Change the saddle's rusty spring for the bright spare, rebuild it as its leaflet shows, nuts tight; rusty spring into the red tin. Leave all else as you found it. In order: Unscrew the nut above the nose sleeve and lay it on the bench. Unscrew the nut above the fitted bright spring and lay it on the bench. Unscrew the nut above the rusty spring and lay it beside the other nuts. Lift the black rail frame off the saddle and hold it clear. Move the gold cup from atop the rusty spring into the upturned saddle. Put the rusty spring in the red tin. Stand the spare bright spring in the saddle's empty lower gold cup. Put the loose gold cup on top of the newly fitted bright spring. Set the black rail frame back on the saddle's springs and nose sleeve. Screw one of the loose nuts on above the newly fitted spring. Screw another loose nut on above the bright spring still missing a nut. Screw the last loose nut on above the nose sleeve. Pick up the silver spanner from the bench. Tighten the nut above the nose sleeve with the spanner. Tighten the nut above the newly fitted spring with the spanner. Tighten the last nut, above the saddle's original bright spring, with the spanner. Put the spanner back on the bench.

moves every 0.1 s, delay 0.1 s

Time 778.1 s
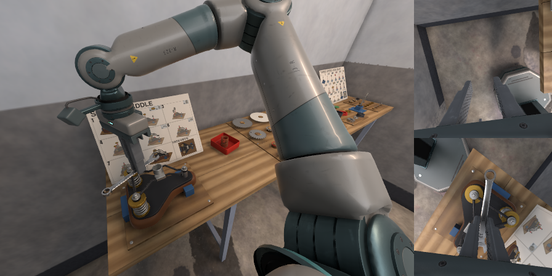C534 R455580327500600499418500557013e534493354 L368578281500600500586500550044e345531202 E462535

R569514522500509499500
R569517521500509499500
R568519521501509499500
R567522521501509500500
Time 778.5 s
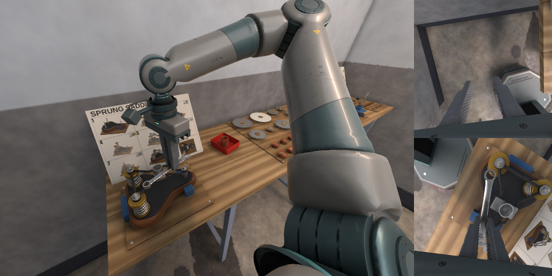C534 R481586335500600499425500566013e558498357 L368578281500600500586500550044e345532202 E462535

R566524521501509500500e569533501
R565526521500509500500e569538498
R564528520500508499500e568550499
R563530520500508499500e567560497
